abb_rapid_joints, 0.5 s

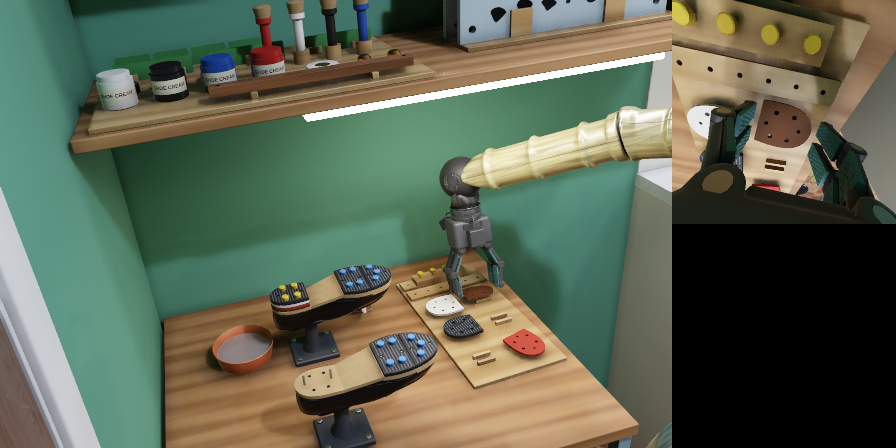R joints 126 15 43 80 -37 -79 42, 799 -62 39, -26 -1 -97, -6 -100 3, 78. Torso joints 400. Base. Camera -200 464 792, 86 -20 -46, -28 -96 -10
MoveAbsJ [125.9,15.1,42.7,80.0,-36.6,-79.4,41.8], vmax, fine, tool0;
g_MoveTo 77.7;
Set_torso [400.5];
Set_base [0.0,0.0,0.0];

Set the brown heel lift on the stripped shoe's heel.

MoveAbsJ [125.8,15.2,42.5,80.5,-36.7,-78.9,41.8], vmax, fine, tool0;
g_MoveTo 63.7;
Set_base [0.2,0.0,0.0];
